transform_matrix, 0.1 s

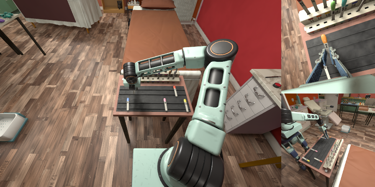R 516 183 89, 40 -1 -92, -5 -100 -1, 13. Base. Camera -5 135 714, 61 0 -80, 0 -100 0
matrix: 0.915 -0.048 0.401 0.516 -0.050 -0.999 -0.007 0.183 0.400 -0.014 -0.916 0.089; gripper: 0.013
base: 0.000 0.000 0.000

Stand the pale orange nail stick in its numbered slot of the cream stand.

matrix: 0.837 -0.037 0.546 0.541 -0.038 -0.999 -0.009 0.187 0.546 -0.013 -0.838 0.094; gripper: 0.008
